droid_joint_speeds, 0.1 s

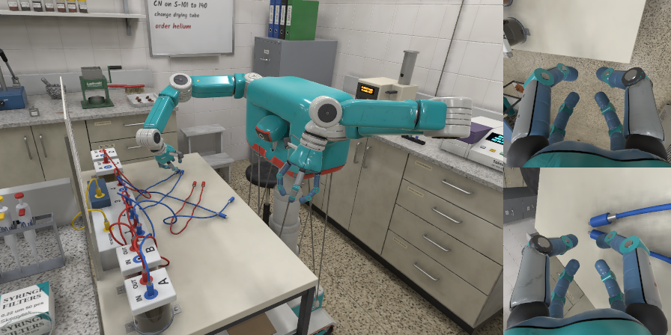R joints 88 35 -104 72 113 -101 57, 425 -251 47, -52 -39 -76, 86 -25 -45, 35, tips 0 -24 123, 23 0 123, 0 24 123, -23 0 123. L joints 90 120 -78 134 -77 75 -101, 325 441 244, 30 1 -95, -67 -70 -22, 34, tips 0 24 123, 23 0 123, 0 -24 123, -23 0 123. Torso joints 505. Base. Camera 760 979 649, -45 -78 -44, -87 49 4

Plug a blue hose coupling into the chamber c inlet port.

[-0.13, 0.00, 0.01, 0.03, -0.07, 0.17, 0.04, 0.73, 0.000, 0.000, 0.000, 0.000, 0.000, 0.000, 0.000, 0.000, 0.000, 0.000, 0.000, 0.000, 0.00, 0.00, 0.00, 0.00, 0.00, 0.00, 0.00, 0.73, 0.000, 0.000, 0.000, 0.000, 0.000, 0.000, 0.000, 0.000, 0.000, 0.000, 0.000, 0.000, 0.000, 0.000, 0.000, 0.00]
